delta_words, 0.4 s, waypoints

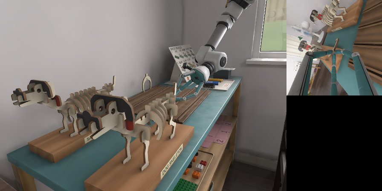R 111 238 728, -74 41 -53, 34 91 23, 4, tips 0 -12 200, 6 2 199, -6 2 200. Base. Camera 342, -1 29 96, 100 5 0

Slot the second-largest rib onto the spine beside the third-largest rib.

R up 27 away 29 tipaway 10 cw 7 tipright 14 open 2t500518493i496487496m504488497 B500500500
